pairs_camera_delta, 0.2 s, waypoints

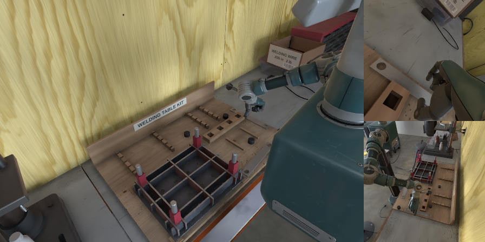R 357 -35 1142, 7 78 62, 72 -47 51, 26, tips 16 18 107, 16 74 108, 6 44 74, -10 40 66, -22 39 60. Base. Camera 749, -6 -78 -62

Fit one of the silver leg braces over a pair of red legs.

position x=-2 y=+3 z=+9 rotation rx=+0.3 ry=+2.2 rz=+1.6 grip=-1 thumb thumb_x=+0 thumb_y=+1 thumb_z=+0 index index_x=+0 index_y=+1 index_z=+0 middle middle_x=-1 middle_y=+0 middle_z=+0 ring ring_x=+0 ring_y=+0 ring_z=+0 little little_x=+0 little_y=+0 little_z=+0 | base forward=+0 left=+0 turn_left=+0.0
